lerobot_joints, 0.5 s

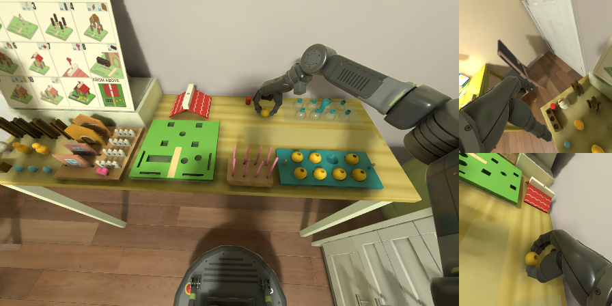R joints 98 31 -89 65 110 -58 -38, 647 -119 825, 0 0 -100, 41 91 0, 33, tips 15 24 124, 24 71 125, 6 72 125, -10 40 65, -21 39 59. L joints 121 84 -91 74 51 -96 67, 417 723 957, 0 0 -100, -8 -100 0, 96, tips 15 12 123, 21 -106 124, 4 -106 125, -13 -107 122, -28 -104 102. Torso joints 169. Base. Camera 165 4 1237, 57 2 -82, 2 -100 0
{"right_j1.pos": 98.1, "right_j2.pos": 31.1, "right_j3.pos": -88.8, "right_j4.pos": 65.3, "right_j5.pos": 109.8, "right_j6.pos": -58.0, "right_j7.pos": -38.0, "right_grip.pos": 34, "right_thumb_x.pos": 15.3, "right_thumb_y.pos": 23.7, "right_thumb_z.pos": 124.4, "right_index_x.pos": 23.9, "right_index_y.pos": 70.9, "right_index_z.pos": 125.4, "right_middle_x.pos": 6.4, "right_middle_y.pos": 71.6, "right_middle_z.pos": 125.4, "right_ring_x.pos": -9.8, "right_ring_y.pos": 40.4, "right_ring_z.pos": 65.5, "right_little_x.pos": -21.4, "right_little_y.pos": 39.1, "right_little_z.pos": 59.2, "left_j1.pos": 121.0, "left_j2.pos": 84.2, "left_j3.pos": -91.0, "left_j4.pos": 74.5, "left_j5.pos": 50.9, "left_j6.pos": -96.3, "left_j7.pos": 66.9, "left_grip.pos": 100, "left_thumb_x.pos": 15.1, "left_thumb_y.pos": 12.0, "left_thumb_z.pos": 123.1, "left_index_x.pos": 21.1, "left_index_y.pos": -105.7, "left_index_z.pos": 124.2, "left_middle_x.pos": 4.0, "left_middle_y.pos": -106.2, "left_middle_z.pos": 125.3, "left_ring_x.pos": -12.5, "left_ring_y.pos": -106.9, "left_ring_z.pos": 121.6, "left_little_x.pos": -28.1, "left_little_y.pos": -104.4, "left_little_z.pos": 102.2, "t1.pos": 169.0, "forward.pos": 0.0, "left.pos": 0.0, "turn_left.pos": 0.0}

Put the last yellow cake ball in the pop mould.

{"right_j1.pos": 98.1, "right_j2.pos": 31.1, "right_j3.pos": -88.8, "right_j4.pos": 65.2, "right_j5.pos": 109.8, "right_j6.pos": -58.0, "right_j7.pos": -38.0, "right_grip.pos": 13, "right_thumb_x.pos": 15.1, "right_thumb_y.pos": 29.8, "right_thumb_z.pos": 123.6, "right_index_x.pos": 23.2, "right_index_y.pos": 67.1, "right_index_z.pos": 124.8, "right_middle_x.pos": 6.4, "right_middle_y.pos": 67.3, "right_middle_z.pos": 124.7, "right_ring_x.pos": -9.8, "right_ring_y.pos": 40.3, "right_ring_z.pos": 64.3, "right_little_x.pos": -20.9, "right_little_y.pos": 39.0, "right_little_z.pos": 57.5, "left_j1.pos": 121.0, "left_j2.pos": 84.2, "left_j3.pos": -91.0, "left_j4.pos": 74.5, "left_j5.pos": 50.9, "left_j6.pos": -96.3, "left_j7.pos": 66.9, "left_grip.pos": 100, "left_thumb_x.pos": 15.1, "left_thumb_y.pos": 12.0, "left_thumb_z.pos": 123.1, "left_index_x.pos": 21.1, "left_index_y.pos": -105.7, "left_index_z.pos": 124.2, "left_middle_x.pos": 4.0, "left_middle_y.pos": -106.2, "left_middle_z.pos": 125.3, "left_ring_x.pos": -12.5, "left_ring_y.pos": -106.9, "left_ring_z.pos": 121.6, "left_little_x.pos": -28.1, "left_little_y.pos": -104.4, "left_little_z.pos": 102.2, "t1.pos": 168.9, "forward.pos": 0.1, "left.pos": 0.2, "turn_left.pos": 0.0}
